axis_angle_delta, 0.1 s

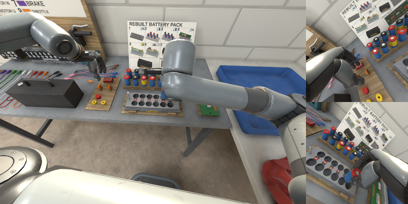R 476 16 157, 0 -1 -100, 100 9 0, 24, tips 17 26 123, 25 67 125, 6 67 125, -13 42 56. L 514 325 163, 0 0 -100, -100 -9 0, 38, tips 17 -19 124, 26 -73 125, 6 -74 124, -13 -41 67. Base. Head 9 52. Camera 125 12 496, 61 10 -78, 16 -99 0

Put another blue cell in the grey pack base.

right position: 0.0 0.0 -1.1; rotation: -0.61 0.59 -0.52 0.2; gripper: 1.0; thumb: 0.1 1.4 -0.4; index: -0.1 -0.7 -0.2; middle: 0.0 -0.7 -0.3; ring: 0.0 0.0 0.1
left position: 0.0 0.0 0.0; gripper: 3.8; thumb: 0.0 0.0 0.0; index: 0.0 0.0 0.0; middle: 0.0 0.0 0.0; ring: 0.0 0.0 0.0
base: 0.0 0.0 0.0
